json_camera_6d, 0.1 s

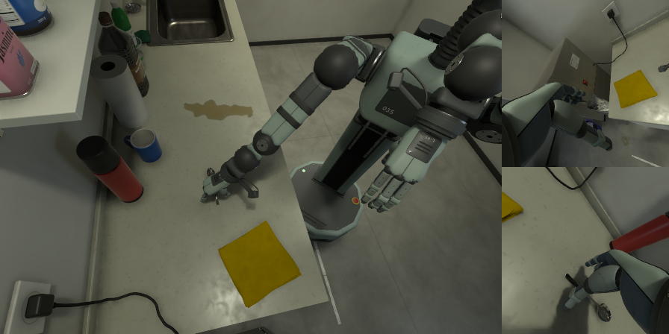R -110 94 775, -6 49 87, -96 21 -18, 51, tips 12 -3 103, 12 84 105, 5 37 63, -8 34 55. L 230 23 445, -7 49 87, 55 -71 44, 81, tips 13 10 103, 18 -89 104, 3 -89 105, -11 -90 102. Camera 755, 7 -49 -87
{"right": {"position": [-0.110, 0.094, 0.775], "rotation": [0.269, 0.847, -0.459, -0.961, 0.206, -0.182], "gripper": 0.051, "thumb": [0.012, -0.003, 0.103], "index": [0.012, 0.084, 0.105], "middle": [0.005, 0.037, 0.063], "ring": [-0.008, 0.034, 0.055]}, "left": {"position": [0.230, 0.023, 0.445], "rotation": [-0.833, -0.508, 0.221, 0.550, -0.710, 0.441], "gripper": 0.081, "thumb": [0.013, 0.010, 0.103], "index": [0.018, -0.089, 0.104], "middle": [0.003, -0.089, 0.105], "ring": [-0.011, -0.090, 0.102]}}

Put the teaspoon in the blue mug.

{"right": {"position": [-0.110, 0.097, 0.782], "rotation": [0.243, 0.852, -0.464, -0.968, 0.181, -0.176], "gripper": 0.030, "thumb": [0.012, 0.003, 0.098], "index": [0.012, 0.074, 0.096], "middle": [0.005, 0.037, 0.063], "ring": [-0.008, 0.033, 0.055]}, "left": {"position": [0.230, 0.023, 0.444], "rotation": [-0.832, -0.509, 0.220, 0.550, -0.709, 0.441], "gripper": 0.081, "thumb": [0.013, 0.010, 0.103], "index": [0.018, -0.089, 0.104], "middle": [0.003, -0.089, 0.105], "ring": [-0.011, -0.090, 0.102]}}
